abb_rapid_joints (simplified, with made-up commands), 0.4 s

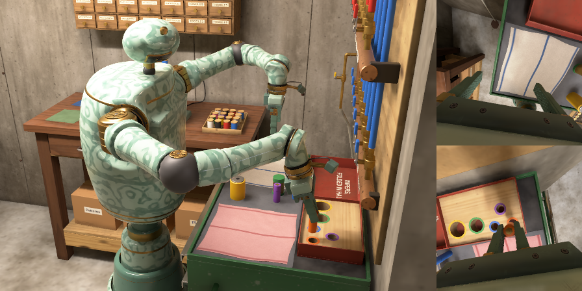R joints 99 46 -90 92 105 -93 75, 586 -258 109, 34 1 -94, 0 -100 -1, 21. L joints 114 57 -99 115 -115 111 -159, 423 260 140, 0 0 -100, 0 -100 0, 110. Torso joints 362. Base. Camera 588 -1311 771, -21 89 -41, 97 23 -1
T_ROB_R: MoveAbsJ [99.0,46.1,-90.3,92.2,105.5,-92.8,75.2], v10, fine, tool0;
T_ROB_R: g_MoveTo 21.0;
T_ROB_L: MoveAbsJ [113.8,57.0,-99.3,115.2,-115.1,111.1,-158.5], v10, fine, tool0;
T_ROB_L: g_MoveTo 110.0;
Set_torso [361.7];
Set_base [0.0,0.0,0.0];

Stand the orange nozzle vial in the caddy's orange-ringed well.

T_ROB_R: MoveAbsJ [96.7,46.2,-90.4,91.2,102.7,-90.4,73.6], v50, fine, tool0;
T_ROB_R: g_MoveTo 18.2;
Set_base [0.0,0.1,0.0];
